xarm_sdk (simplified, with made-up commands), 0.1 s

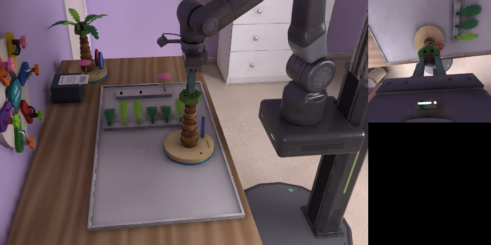R 466 64 252, 0 -1 -100, -4 -100 0, 25. Base. Camera 625 1091 838, -11 -81 -57, -99 12 2
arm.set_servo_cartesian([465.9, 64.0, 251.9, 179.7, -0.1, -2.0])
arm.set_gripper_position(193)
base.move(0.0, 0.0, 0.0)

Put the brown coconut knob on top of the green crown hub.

arm.set_servo_cartesian([465.6, 64.0, 247.7, 179.7, -0.1, -2.0])
arm.set_gripper_position(7)
base.move(-0.1, 0.1, 0.0)
